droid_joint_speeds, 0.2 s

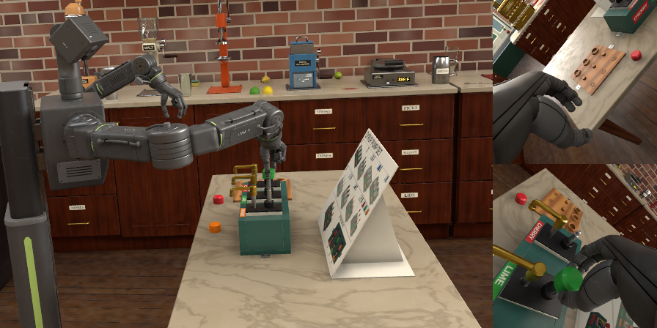R joints 94 61 -89 90 114 -64 -37, 547 -251 970, -1 2 -100, 47 88 1, 27, tips 13 20 104, 20 60 105, 5 58 105, -8 36 48, -19 35 44. L joints 147 95 -119 125 101 -78 3, 391 332 1052, 1 0 -100, -85 52 0, 33, tips 12 -17 105, 20 -62 105, 5 -62 105, -8 -34 55, -18 -33 50. Torso joints 649. Base. Camera 19 -1919 1448, 26 93 -25, 96 -28 -5

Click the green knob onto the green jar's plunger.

[-0.05, 0.03, 0.00, 0.00, 0.00, 0.03, -0.05, 0.86, 0.001, 0.004, -0.006, -0.004, -0.007, -0.005, 0.001, -0.004, -0.006, 0.000, 0.000, 0.000, 0.000, 0.000, 0.000, 0.00, -0.01, 0.00, 0.00, 0.00, 0.01, 0.00, 0.60, 0.000, 0.000, 0.000, 0.000, 0.000, 0.000, 0.000, 0.000, 0.000, 0.000, 0.000, 0.000, 0.000, 0.000, 0.000, 0.000, 0.000, 0.000, 0.00]
